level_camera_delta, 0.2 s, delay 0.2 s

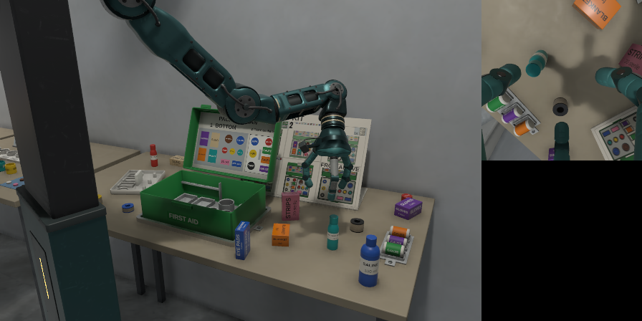R 219 429 1007, -6 100 -1, 3 1 100, 87, tips 0 -57 153, 43 25 153, -43 25 153. Base. Camera 1391, -1 33 94, 100 3 0

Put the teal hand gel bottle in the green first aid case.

R511510457501495493468t500515500i483491500m517491500 B500500500
